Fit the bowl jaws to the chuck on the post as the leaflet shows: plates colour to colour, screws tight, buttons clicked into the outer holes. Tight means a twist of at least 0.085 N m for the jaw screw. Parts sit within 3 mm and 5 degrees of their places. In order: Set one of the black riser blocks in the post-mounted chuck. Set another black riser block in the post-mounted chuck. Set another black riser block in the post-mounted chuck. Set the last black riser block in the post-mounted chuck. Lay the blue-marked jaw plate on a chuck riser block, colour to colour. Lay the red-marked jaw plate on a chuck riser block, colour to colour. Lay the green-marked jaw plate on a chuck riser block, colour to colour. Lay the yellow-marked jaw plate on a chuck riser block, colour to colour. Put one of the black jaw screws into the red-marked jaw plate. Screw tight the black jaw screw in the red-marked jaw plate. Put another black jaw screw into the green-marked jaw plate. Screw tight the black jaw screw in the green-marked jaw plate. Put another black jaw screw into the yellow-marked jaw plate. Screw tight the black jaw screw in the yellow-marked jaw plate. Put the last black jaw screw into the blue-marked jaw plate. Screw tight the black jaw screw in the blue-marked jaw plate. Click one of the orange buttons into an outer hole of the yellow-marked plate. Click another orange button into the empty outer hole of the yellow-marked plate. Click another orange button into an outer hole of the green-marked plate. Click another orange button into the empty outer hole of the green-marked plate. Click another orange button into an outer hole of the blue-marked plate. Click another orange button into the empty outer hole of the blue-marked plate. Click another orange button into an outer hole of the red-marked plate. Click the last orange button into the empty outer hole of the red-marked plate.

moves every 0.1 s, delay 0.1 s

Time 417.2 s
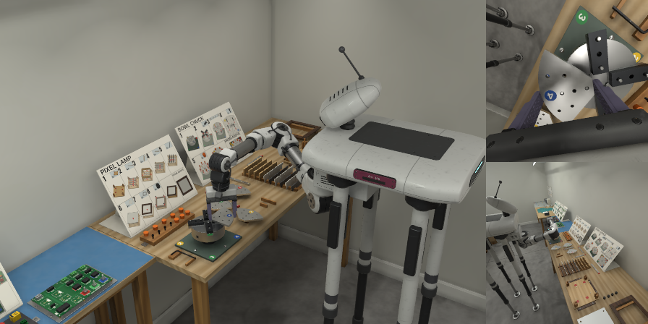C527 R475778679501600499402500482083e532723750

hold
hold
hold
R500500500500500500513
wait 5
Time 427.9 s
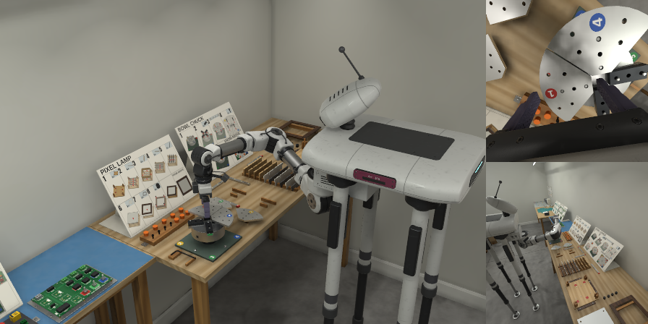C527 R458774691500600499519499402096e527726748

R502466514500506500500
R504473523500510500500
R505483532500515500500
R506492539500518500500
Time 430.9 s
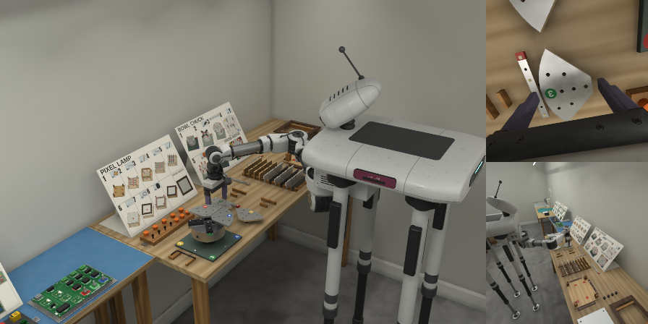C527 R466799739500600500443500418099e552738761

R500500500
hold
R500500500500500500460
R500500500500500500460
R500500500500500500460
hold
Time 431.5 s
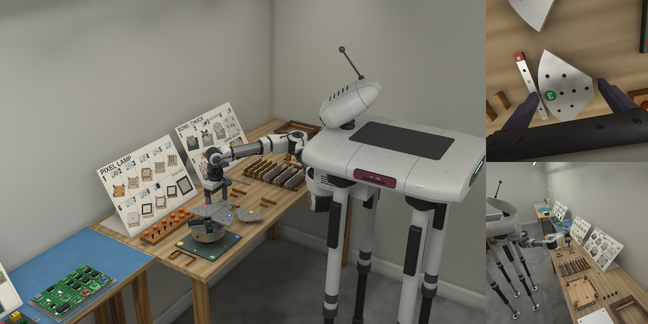C527 R466800739500600500443500418094e552738761

R500500500500500500460
R500500500500500500490
R500498500500500500490
R500490500500500500490
R500479500
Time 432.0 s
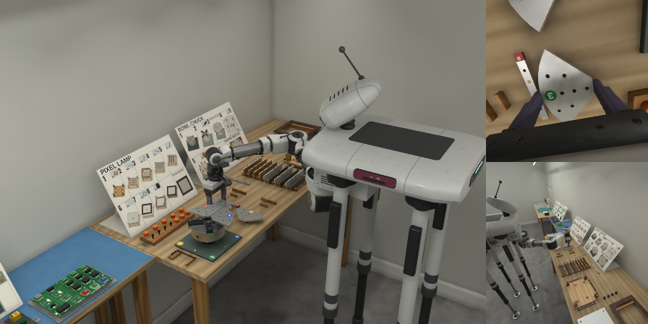C527 R466799739500600500443500418083e552737761

R500467500
R500457500500501500500
R499449495500505500500
R499444489500510500500
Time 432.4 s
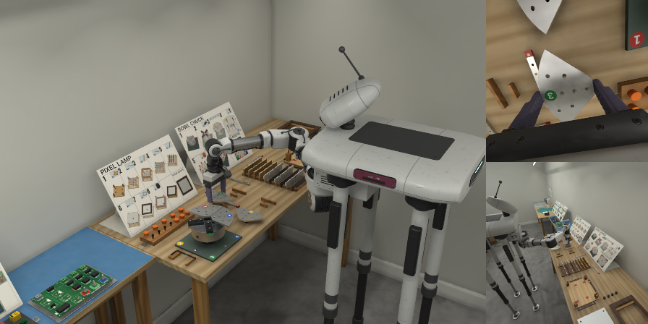C527 R466785739500600500442500418083e553729759

R499448480500517500500
R499457472500524500500
R498469466500530500500e489484491
R498478463500532500500e487488491
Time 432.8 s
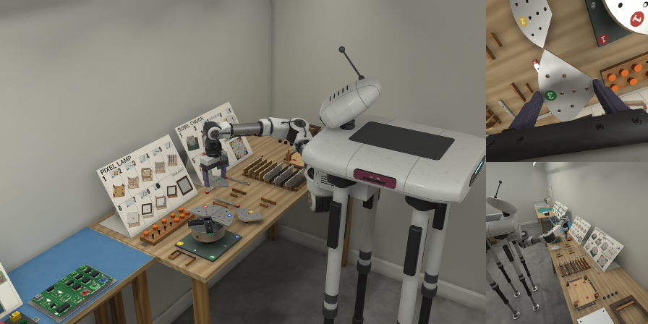C527 R465765730500600500422500437083e550719755

R498487462500533500500e486494493
R498492462500534500500e485495493
R499497462499534500500e483501495
R499499462500534500500e483501495
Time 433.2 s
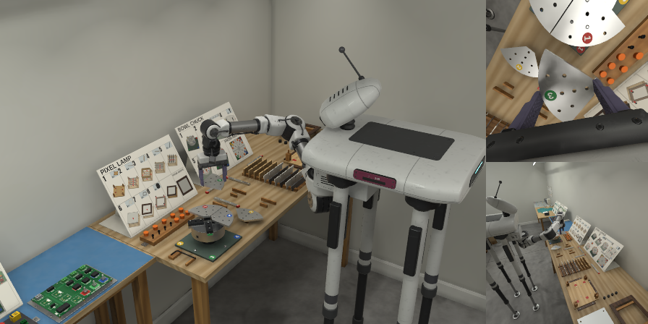C527 R465760714500600500402500480083e544717752

R498500461500534500500e480502494
R498499461500534500500e480500492
R498499462500534500500e480501492
R499499462500534500500e479500490
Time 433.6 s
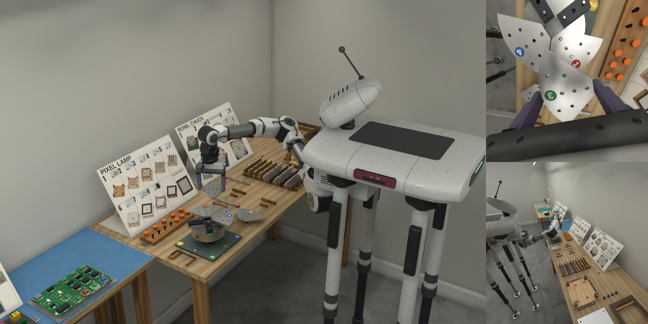C527 R464760698500600500404500528083e535717748

R499500461500534500500e477501489
R498500461500535500500e478500488
R498499462499535500500e477501487
R499500462499534500500e477500485
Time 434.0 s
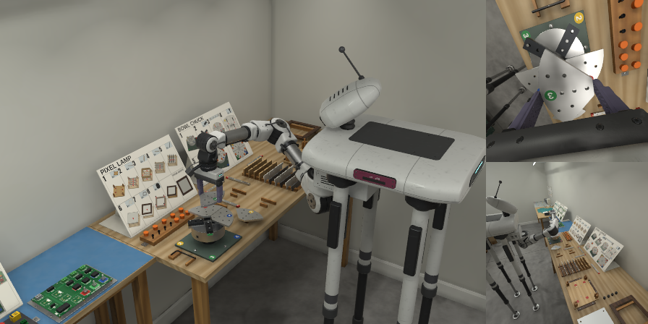C527 R464760682500600500428500570083e526717743

R499501463500533500500e476503485
R499503464500531500500e477502484
R499509470500526500500e482500486
R499515477500520500500
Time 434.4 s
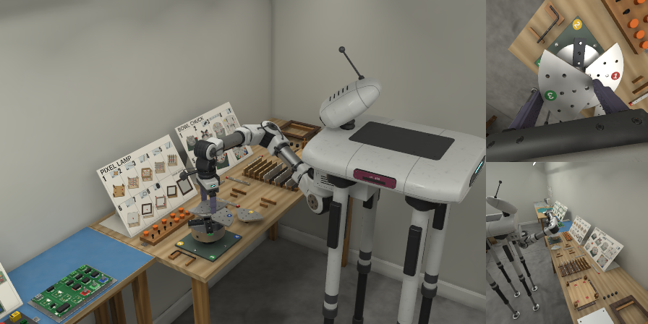C527 R463761667500600499466501594083e517718737

R499520487500513500500
R500521494500506500500e492514501
R500519498e491524505
R500515499e493520504
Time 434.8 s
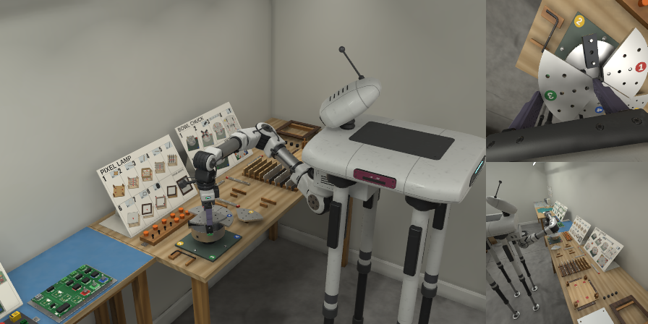C527 R463769662500600500482500598083e513722736

R500508500
hold
hold
R500500500
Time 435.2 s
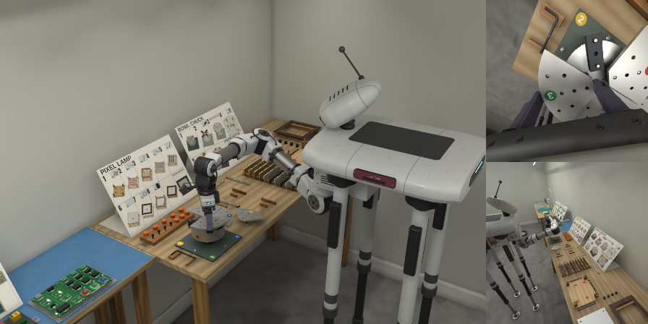C527 R463773662500600500481500598083e512725737

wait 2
R501504501500501500500
R502509501
R501510501
R500508500
